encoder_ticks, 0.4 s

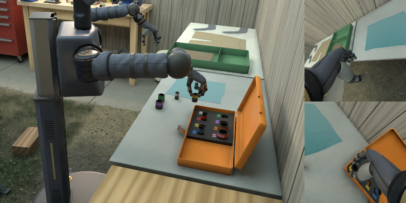R joints 98 24 -103 103 57 -77 92, 568 -38 101, 0 0 -100, 99 -10 0, 21, tips 15 29 124, 23 64 125, 6 65 125, -10 41 57, -22 41 52. L joints 68 100 -55 117 85 -66 24, 436 467 205, 0 0 -100, -100 -6 0, 60, tips 15 -9 124, 21 -84 126, 4 -85 125, -12 -85 122, -28 -87 109. Torso joints 615. Base. Camera 74 -1358 726, 19 88 -44, 98 -19 5
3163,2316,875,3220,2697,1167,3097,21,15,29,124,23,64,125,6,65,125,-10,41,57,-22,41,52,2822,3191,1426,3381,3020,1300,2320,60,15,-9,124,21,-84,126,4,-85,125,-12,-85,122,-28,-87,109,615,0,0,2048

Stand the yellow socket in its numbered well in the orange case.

3183,2499,854,3320,2684,1211,3025,6,15,41,121,22,58,124,6,57,123,-11,43,56,-22,42,51,2822,3202,1421,3378,3030,1310,2309,60,15,-9,124,21,-84,126,4,-84,125,-12,-85,122,-27,-86,109,614,0,0,2048
